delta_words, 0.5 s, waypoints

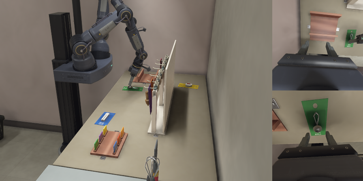R -41 663 1680, -34 94 5, -14 0 -99, 56. L 16 495 1949, 25 97 -6, -21 0 -98, 59. Base. Camera 717, 0 40 92, 100 0 0

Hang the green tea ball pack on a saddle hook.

R left 1 down 32 near 1 tipaway 0 L right 0 tipaway 0
